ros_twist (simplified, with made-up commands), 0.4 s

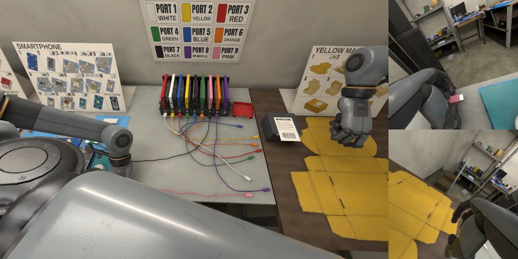R 483 -347 166, 3 -8 -100, -98 -21 -1, 13, tips 17 26 108, 26 67 109, 6 44 75, -13 40 67. L 124 311 -1, -15 17 -97, 85 52 -4, 10, tips 17 -28 107, 26 -65 109, 6 -44 75, -13 -40 66. Base. Head 18 58. Camera 116 21 576, 51 17 -84, 31 -95 0

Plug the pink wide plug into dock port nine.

right_twist: {linear: {x: 0.000, y: 0.000, z: 0.000}, angular: {x: 0.00, y: 0.00, z: 0.00}}
right_gripper: {position: 0.013}
right_thumb: {thumb_x: 0.000, thumb_y: 0.000, thumb_z: 0.000}
right_index: {index_x: 0.000, index_y: 0.000, index_z: 0.000}
right_middle: {middle_x: 0.000, middle_y: 0.000, middle_z: 0.000}
right_ring: {ring_x: 0.000, ring_y: 0.000, ring_z: 0.000}
left_twist: {linear: {x: 0.000, y: 0.000, z: 0.000}, angular: {x: 0.00, y: 0.00, z: 0.00}}
left_gripper: {position: 0.004}
left_thumb: {thumb_x: 0.001, thumb_y: -0.011, thumb_z: 0.001}
left_index: {index_x: 0.001, index_y: 0.015, index_z: 0.000}
left_middle: {middle_x: 0.000, middle_y: 0.000, middle_z: 0.000}
left_ring: {ring_x: 0.000, ring_y: 0.000, ring_z: 0.000}
cmd_vel: {linear: {x: 0.000, y: 0.000}, angular: {z: 0.000}}
head: {pan: 0.00, tilt: 0.00}
